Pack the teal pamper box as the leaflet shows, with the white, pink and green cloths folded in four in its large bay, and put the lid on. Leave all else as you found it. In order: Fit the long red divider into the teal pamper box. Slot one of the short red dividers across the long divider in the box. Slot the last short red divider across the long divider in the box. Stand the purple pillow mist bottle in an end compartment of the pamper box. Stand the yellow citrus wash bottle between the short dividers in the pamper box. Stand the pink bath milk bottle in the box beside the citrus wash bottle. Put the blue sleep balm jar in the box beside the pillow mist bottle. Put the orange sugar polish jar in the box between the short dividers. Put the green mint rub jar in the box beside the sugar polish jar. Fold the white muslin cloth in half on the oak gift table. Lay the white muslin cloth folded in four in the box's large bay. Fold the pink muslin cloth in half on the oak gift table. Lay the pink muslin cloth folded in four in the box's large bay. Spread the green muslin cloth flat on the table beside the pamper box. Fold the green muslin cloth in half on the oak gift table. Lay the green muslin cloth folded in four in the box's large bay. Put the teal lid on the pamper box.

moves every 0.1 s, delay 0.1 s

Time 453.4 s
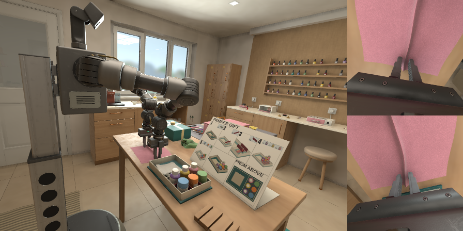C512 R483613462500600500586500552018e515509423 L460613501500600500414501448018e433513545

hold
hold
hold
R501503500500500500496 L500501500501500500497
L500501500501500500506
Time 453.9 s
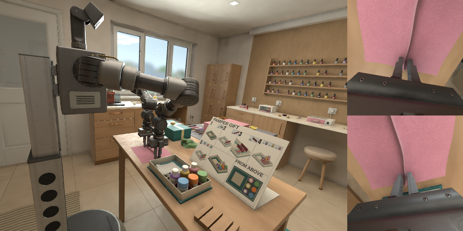C512 R483613462500600500586500552009e515509423 L460613501501600500414500448010e433513546

hold
L501501500
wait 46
R500503500500500500497 L501501500499500500497
hold
hold
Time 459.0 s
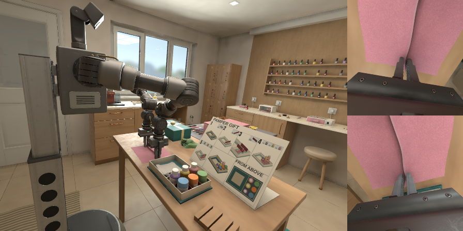C512 R483613462500600500586500552003e515509423 L460613501501600500414500448003e433513546

L500501500500500500505
R500503500500500500495 L500501500500500500495
hold
hold
hold
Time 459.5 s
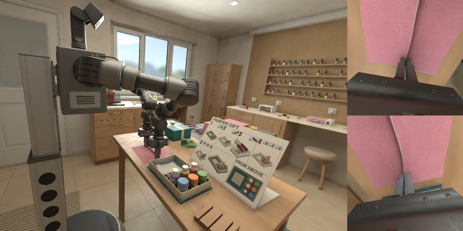C512 R483613462500600500586500552002e515509423 L460613501501600500414500448002e433513546

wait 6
R500500500 L500499500
R500498500 L500496500
R501492500 L500491501
R500486499 L500486500
R500481500 L500481500
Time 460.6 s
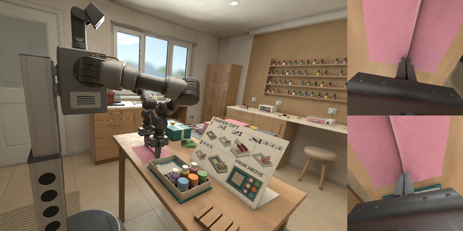C512 R483610462500600500586500552002e515507422 L460610501501600499414500448002e433511547

R500479500 L500478500
R501476501 L501476501e503480501
R501476501 L501476501
R502476501 L501477501
R502476501 L502476502
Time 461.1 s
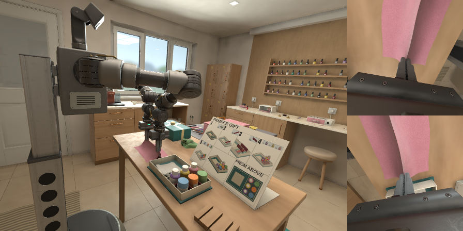C512 R484599462500600500586500552002e516499421 L461599501501600500414500449002e433502548

R504477503e500479499 L504477503
R506478504e500478499 L507478505
R509480506 L509480506
R511482507 L511482507
R514486509 L513486508
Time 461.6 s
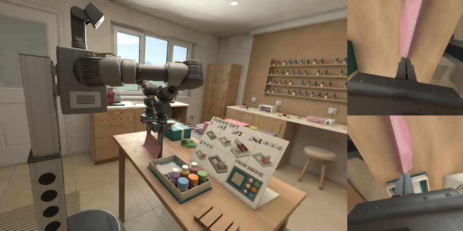C512 R487588464500600500586500552002e516489420 L464588503501600499414500448002e433494549

R516491509 L516491510
R515496509 L515496509
R514499508 L514499509
R510500506 L510500506
R506500504 L506500504
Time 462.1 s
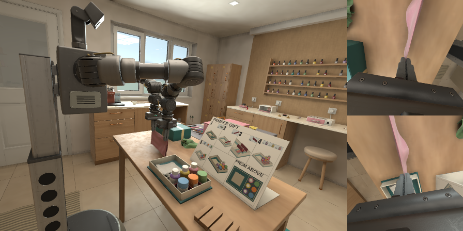C512 R494586468500600500586500552002e516487420 L471586507500600499414500448002e433492549

R502500502 L503500502
hold
R500500500
hold
hold
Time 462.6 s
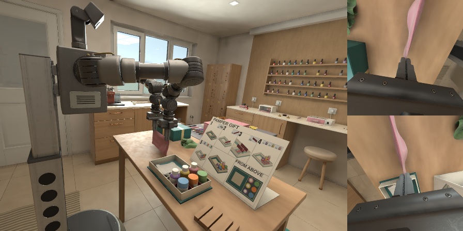C512 R495586469500600500586500552002e516487420 L472586508501600500414500448002e433492548

hold
hold
hold
hold
hold
hold
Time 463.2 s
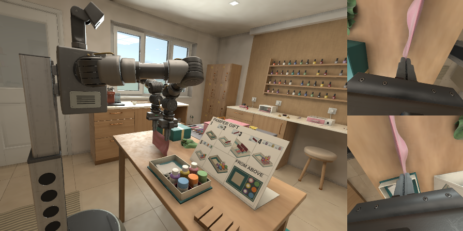C512 R495586469500600500586500552002e516487420 L472586508501600499414500448002e433492548

hold
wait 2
R499501499 L498501499
R497502498 L497502498501500500500
R494504497501500499500 L494504497501500499500
R492506495502500498500 L492506495
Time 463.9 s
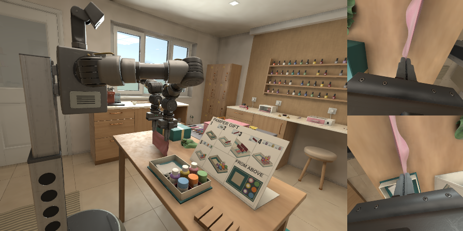C512 R494587468501600500586499552002e516488420 L471586507501600500414501449002e433493548

R489509493502500497500 L489508493501500498500
R487510492502500497500 L487510492502500497500
R486510492502500497500 L485511491502500497500
R485510491502500497500 L485511491502500497500
R486511491502500497500 L486511492502500496500
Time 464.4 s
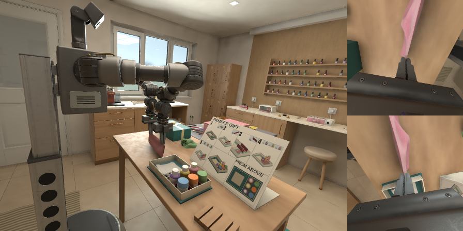C512 R488592465506600504586493551002e516492420 L465591503506600503414506449002e433497548

R486512492502500496500e499510509 L486511492503500496500
R487513492502500496500e498510510 L487512492503500496500
R488513493503500495500 L488513492503500496500
R488513493503500495500 L488514493503500495500e503509492
R488513493503500495500 L489514493503500495500e504507489
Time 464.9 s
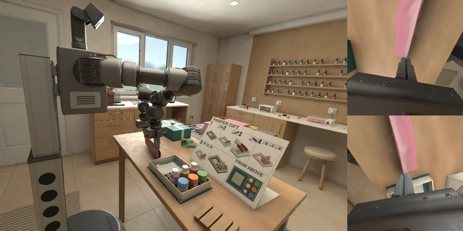C512 R481598461513599508585485551002e515499425 L458598500513599508415515449002e434502546

R489514493503500495500 L489514493503500495500e504509488
R489515493504500495500 L489514493503500495500
R489514493504500494500 L488514493504500494500
R489514493503500494500 L489514493504500494500
R488514493503500494500 L488514493504500494500
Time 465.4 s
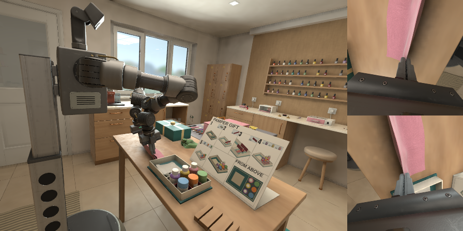C512 R476605457522597514583474550002e512508433 L453605496522597513417526450002e436507539

R488513493503500495500 L488513493503500495500
R489511494502500496500e483515531 L489511493502500496500
R491508494502500496500e483510534 L491508494502500497500
R494505496e485503529 L494506496502500498500
R496503498501500498500e489501522 L496504498
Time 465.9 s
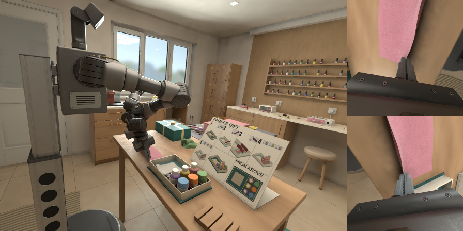C512 R471610455529594518581466548002e505515447 L448610493529594517419533451002e437512532

R498502499e494500513 L498502499501500499500
Re498500505
hold
hold
hold
